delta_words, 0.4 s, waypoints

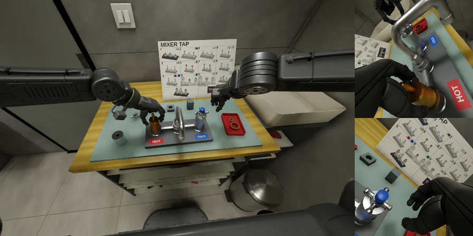R 148 302 332, 0 100 0, -9 0 100, 20, tips 13 23 105, 20 56 105, 5 56 105, -8 34 55, -18 33 50. L -92 348 298, -2 100 0, -91 -2 -42, 41, tips 13 -12 105, 20 -66 105, 5 -66 105, -8 -34 52, -18 -33 48. Base. Head -6 48. Camera 445, 0 74 67, 100 0 0

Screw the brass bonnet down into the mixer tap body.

R right 1t500500500i500500500m500500500r500500500l500500500 L right 2 up 1 near 2 tipaway 1 ccw 54 open 1t499500500i500500500m500500500r500500503l500500501 B500500500
